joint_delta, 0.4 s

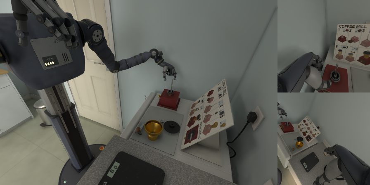R joints 117 47 -68 125 -78 87 -130, 372 -95 566, 0 0 -100, 82 57 0, 96, tips 15 -12 123, 21 106 124, 4 106 125, -13 107 122, -28 104 102. L joints -14 32 53 96 54 -69 16, 383 617 189, 37 -34 -86, -68 -74 0, 38, tips 15 -10 124, 15 -83 125, 6 -43 74, -10 -40 65, -21 -39 59. Torso joints 876. Base. Camera 714 -215 626, -50 67 -54, 80 60 0

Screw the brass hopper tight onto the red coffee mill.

L501500500499500501500544t499528495i503469491m498473532r498489528l499497517 B500500500
